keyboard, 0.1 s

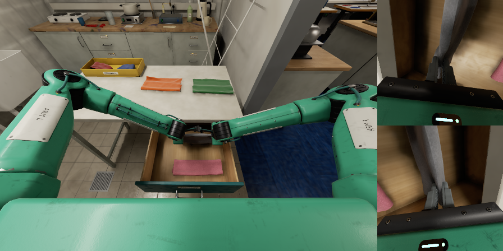R 140 604 401, 0 88 48, 0 -48 88, 9. L -51 607 406, 0 89 46, 0 46 -89, 9. Base. Head 0 52. Camera 1387, 0 79 62, 100 0 0

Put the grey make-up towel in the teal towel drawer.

R> f5 w1 x4 L> f5 x3
